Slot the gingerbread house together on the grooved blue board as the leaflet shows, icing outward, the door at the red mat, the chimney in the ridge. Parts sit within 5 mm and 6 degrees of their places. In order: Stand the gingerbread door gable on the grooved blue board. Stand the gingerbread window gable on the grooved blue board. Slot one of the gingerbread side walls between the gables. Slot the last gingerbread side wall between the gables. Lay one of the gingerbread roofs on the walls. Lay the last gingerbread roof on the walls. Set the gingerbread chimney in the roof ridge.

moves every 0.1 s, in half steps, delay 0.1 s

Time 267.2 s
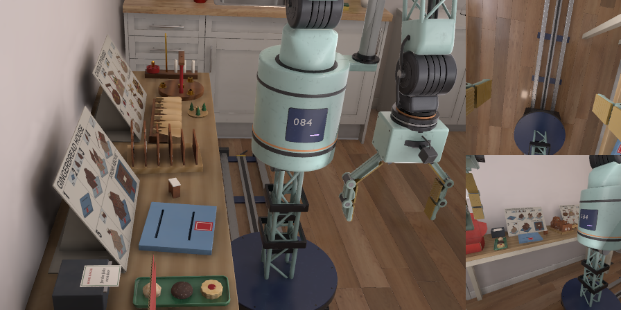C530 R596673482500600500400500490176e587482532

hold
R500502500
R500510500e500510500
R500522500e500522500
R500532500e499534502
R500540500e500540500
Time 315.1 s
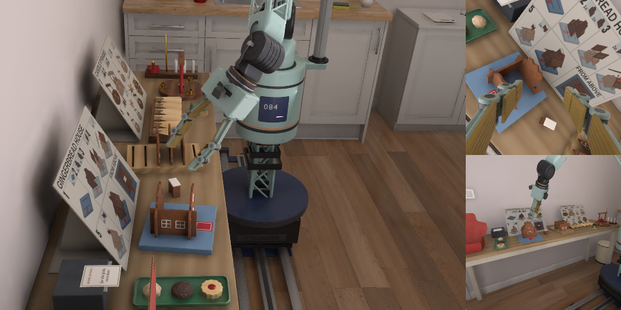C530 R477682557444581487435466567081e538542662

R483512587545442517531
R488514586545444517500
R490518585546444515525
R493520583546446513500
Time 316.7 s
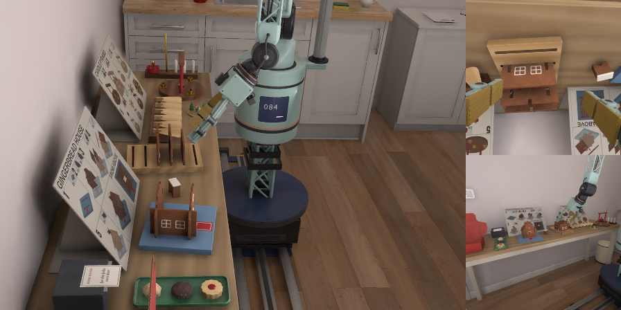C530 R479706634436576485507487401146e538528678

R492536529518490501500
R490522512513498499500
R493512504506500500500
R496506501
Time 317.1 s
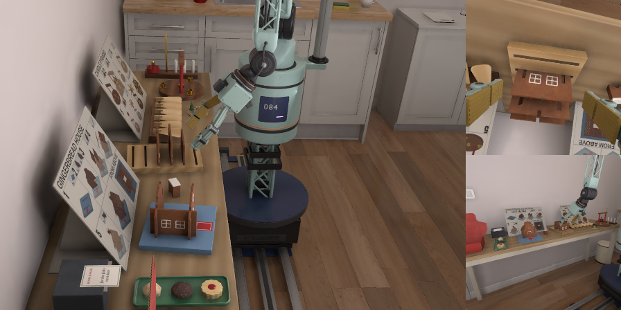C530 R478712639436576489516499401146e536532673

hold
hold
R494508498
R488516497
R481526494500502500500
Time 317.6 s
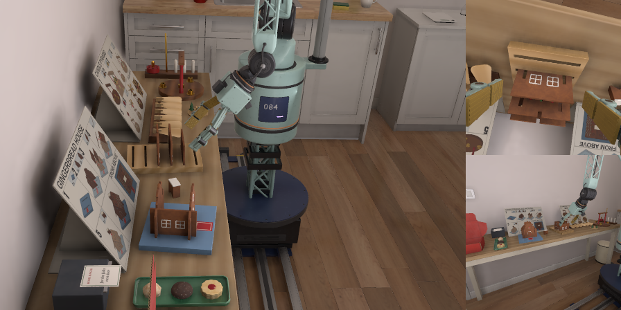C530 R477714640436577490516500401146e535533672

R476530495
R474532495
R476528497
R484520498
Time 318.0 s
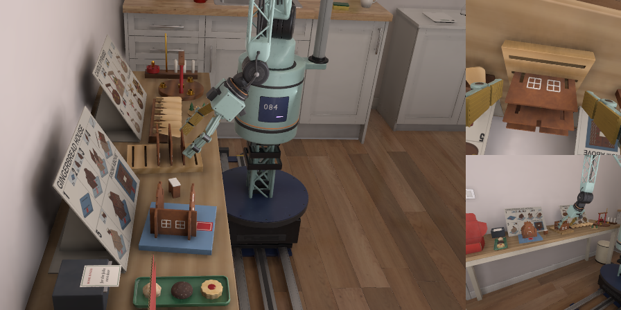C530 R472720638436577491515501401146e530539667

R490512497
R496504499
hold
hold
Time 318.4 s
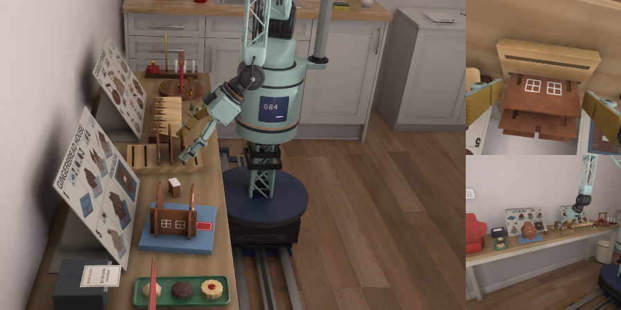C530 R469723638436577491515500401146e527542665

R500500500500500500469
hold
hold
hold
hold
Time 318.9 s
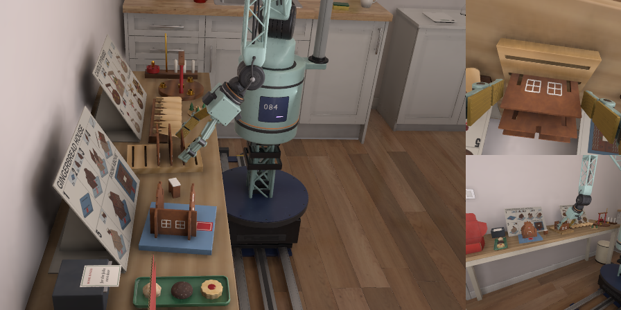C530 R469723638436577491515500401138e527542665

hold
hold
hold
R500494500
R500486500
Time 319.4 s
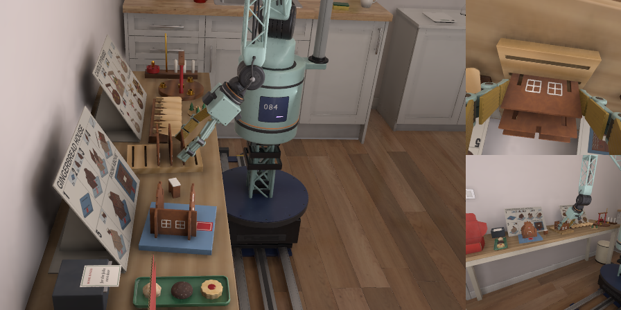C530 R469723638436577491515500401125e527542665

R500474500
R501464498498500499500
R506454487496498499500
R514448473494498500500
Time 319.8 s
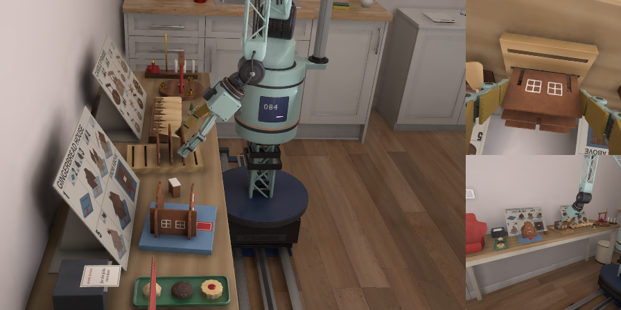C530 R469718638437577490515500401125e528537669

R524446453487502501500
R528446437482510499500
R526454439473530492500
R521464448465550484500
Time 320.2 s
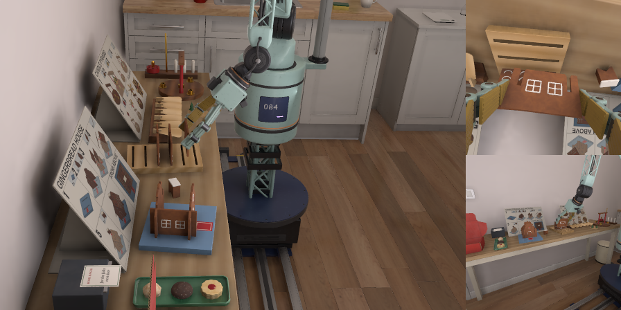C530 R474706629437576485512491401125e534529676

R517472455462558479500
R514474458461560476500
R511478462463560477500
R508482465465558476500
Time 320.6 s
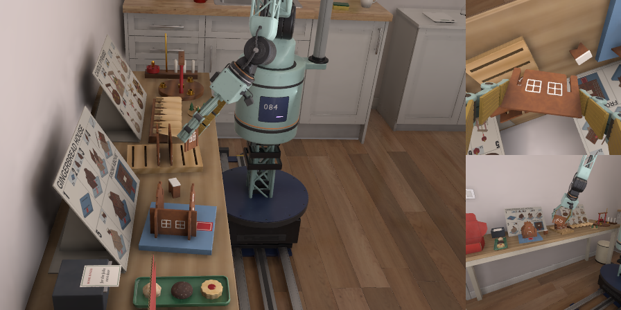C530 R478699618442581490468466412125e536526680

R507484467466558474500
R507484467466558474500
R506486466466558474500
R503486470468560472500
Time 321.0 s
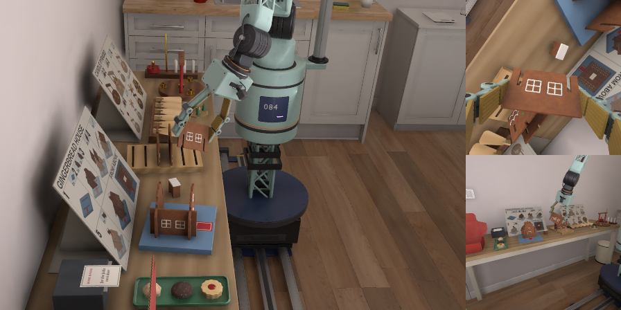C530 R480696611453588492427457448125e533524683

R504486470469560470500
R504488470471560471500
R503490470471560471500
R500490471471560471500
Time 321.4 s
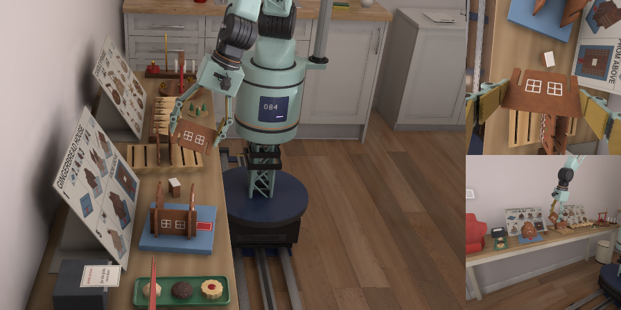C530 R481693604468594490406467498125e528523686

R499490473473560471500
R500492471475560470500
R500494471476560468500
R500494471476560468500
